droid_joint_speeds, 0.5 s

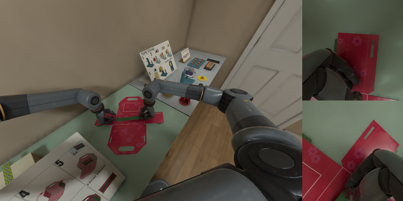R joints 54 54 -62 95 -99 78 -29, 510 -67 28, 12 70 -71, -20 -68 -71, 0, tips 17 39 123, 24 52 124, 6 53 124, -14 43 56. L joints 86 59 -104 90 -77 54 -18, 560 113 27, 34 -61 -72, 36 -62 70, 12, tips 17 -32 123, 25 -61 124, 6 -60 124, -13 -40 67. Torso joints 628. Base. Head -16 46. Camera 124 -22 565, 67 -19 -72, -28 -96 0

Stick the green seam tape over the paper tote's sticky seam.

[-0.01, 0.02, 0.01, 0.01, 0.01, 0.00, -0.01, 1.00, 0.000, 0.000, 0.000, 0.000, 0.000, 0.000, 0.000, 0.000, 0.000, 0.000, 0.000, 0.000, 0.00, 0.00, 0.00, 0.00, 0.00, 0.00, 0.00, 0.83, 0.000, 0.000, 0.000, 0.000, 0.000, 0.000, 0.000, 0.000, 0.000, 0.000, 0.000, 0.000, 0.000, 0.000, 0.000, 0.000, 0.00, 0.00]
